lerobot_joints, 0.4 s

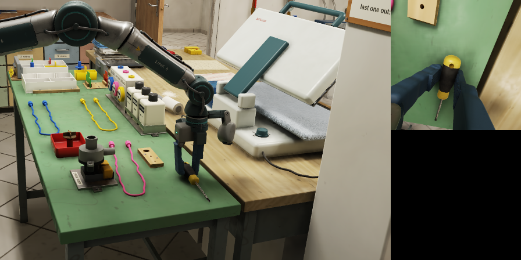R joints 16 67 56 -1 56 79, 730 -210 22, 0 -1 -100, 100 -10 1, 31. Torso joints 246. Base. Camera 75 -1369 640, 46 82 -35, 88 -46 8
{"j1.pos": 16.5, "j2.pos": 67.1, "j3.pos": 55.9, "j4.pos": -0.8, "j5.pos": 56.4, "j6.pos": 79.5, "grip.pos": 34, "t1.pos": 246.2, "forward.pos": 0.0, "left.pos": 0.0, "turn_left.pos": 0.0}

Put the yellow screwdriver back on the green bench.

{"j1.pos": 16.6, "j2.pos": 67.2, "j3.pos": 56.1, "j4.pos": -0.2, "j5.pos": 56.2, "j6.pos": 78.5, "grip.pos": 53, "t1.pos": 246.1, "forward.pos": 0.1, "left.pos": -0.1, "turn_left.pos": 0.0}
